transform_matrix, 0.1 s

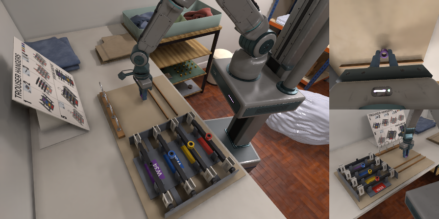R 559 -2 37, 0 0 -100, 29 -96 0, 23. Base. Camera 602 630 647, -16 -64 -75, -98 20 4
matrix: 0.957 0.290 0.000 0.559 0.290 -0.957 0.003 -0.002 0.001 -0.003 -1.000 0.037; gripper: 0.023
base: 0.000 0.000 0.000

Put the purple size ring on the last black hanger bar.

matrix: 0.957 0.290 0.001 0.559 0.290 -0.957 0.003 0.003 0.002 -0.003 -1.000 0.086; gripper: 0.000
